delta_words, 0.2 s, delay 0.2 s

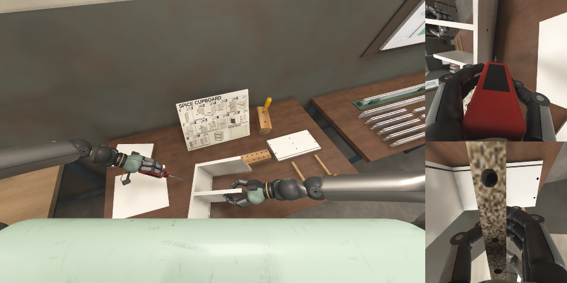R 72 668 167, -85 52 6, -7 1 -100, 9, tips 0 -12 144, 23 15 146, 0 15 146, -23 14 145. L -253 680 273, 76 64 -3, -64 76 -1, 35, tips 0 24 144, 23 -28 147, 0 -29 146, -23 12 137. Base. Head 0 57. Camera 855, 0 84 54, 100 0 0

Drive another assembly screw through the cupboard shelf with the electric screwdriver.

R left 73 up 23 away 3 tipnear 2 tipright 21 close 9t500536474i500478490m500479491r500480491 L left 27 up 56 away 50 tipaway 2 cw 2 tipleft 23 close 15t500463479i500526492m500528491r500500500 B500500500
